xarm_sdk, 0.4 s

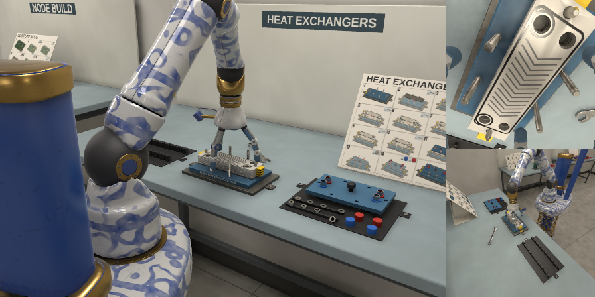R 513 -96 62, 0 1 -100, 92 -39 0, 138, tips 0 -75 147, 67 39 147, -67 39 147. Base. Camera -546 -354 496, 91 24 -35, 25 -97 -1
arm.set_servo_cartesian([513.0, -96.1, 62.3, -179.9, -0.9, 67.3])
arm.set_gripper_position(823)
arm.move_thumb(0.0, -75.1, 147.3)
arm.move_index(67.1, 38.7, 146.7)
arm.move_middle(-67.5, 39.1, 146.7)
base.move(0.0, 0.0, 0.0)

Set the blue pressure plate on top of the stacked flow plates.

arm.set_servo_cartesian([510.7, -109.6, 95.9, -179.9, -0.7, 67.6])
arm.set_gripper_position(628)
arm.move_thumb(0.0, -63.3, 146.9)
arm.move_index(49.8, 28.4, 146.7)
arm.move_middle(-50.3, 28.9, 146.6)
base.move(-0.1, 0.0, 0.0)
